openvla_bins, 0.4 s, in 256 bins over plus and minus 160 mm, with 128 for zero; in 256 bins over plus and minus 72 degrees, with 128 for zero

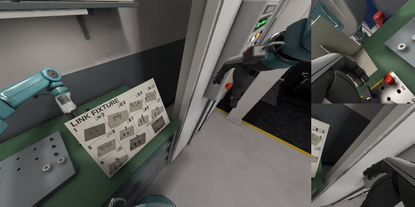R 218 -41 329, 0 72 69, 3 -69 72, 96, tips 15 -12 123, 21 106 124, 4 106 125. L -410 80 539, 0 72 69, -74 -47 48, 36, tips 15 -21 124, 24 -72 125, 6 -72 125. Base. Camera 557, 0 -72 -69

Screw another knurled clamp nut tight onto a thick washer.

128 128 128 128 128 128 255 128 128 128 128 128 128 128 128 128 119 186 97 128 125 124 101 128 128 128 128 128 128 128 128 128 128 128 128
